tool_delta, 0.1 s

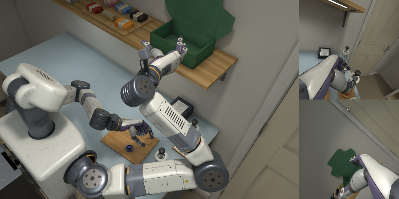R 56 444 653, -16 0 99, 99 2 16, 96, tips 15 -12 123, 21 106 124, 4 106 125, -13 107 122, -28 104 102. L 19 890 576, 61 60 -52, -67 3 -74, 22, tips 15 -21 124, 15 -73 125, 6 -43 74, -10 -40 66, -21 -39 59. Camera 1160, 2 74 67, 100 -3 0

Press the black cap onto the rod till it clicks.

R500500500 L478501468500500500500t500501500i500500500m500499499r500501499l500500500
